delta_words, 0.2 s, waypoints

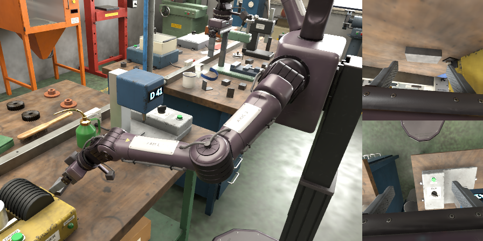R 165 305 1126, 0 100 0, -50 0 -86, 110. L -335 661 744, -70 71 11, -16 0 -99, 92. Camera 704, 4 49 87, 100 -8 0

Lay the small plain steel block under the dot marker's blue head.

R left 1 down 1 tipaway 0 L left 6 down 15 away 1
